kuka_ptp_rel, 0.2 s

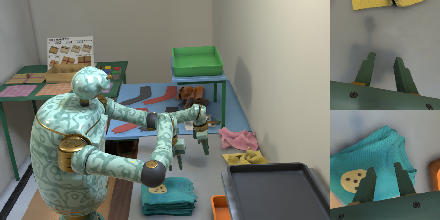R joints 96 25 -78 112 123 -124 43, 469 -68 146, 15 1 -99, 98 -10 15, 33. L joints 70 18 -42 81 93 -138 82, 625 177 86, 20 5 -98, -10 -99 -7, 33. Torso joints 245. Base. Camera 462 -1484 1027, -2 92 -40, 100 0 -5

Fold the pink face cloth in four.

R: PTP_REL {A1 0.06, A2 -0.05, A3 -0.04, A4 0.04, A5 0.04, A6 -0.01, A7 0.10}
L: PTP_REL {A1 -0.03, A2 0.06, A3 0.02, A4 0.10, A5 0.03, A6 0.00, A7 0.03}
SET_base({forward 18.5, left 32.4, turn_left 0.02})
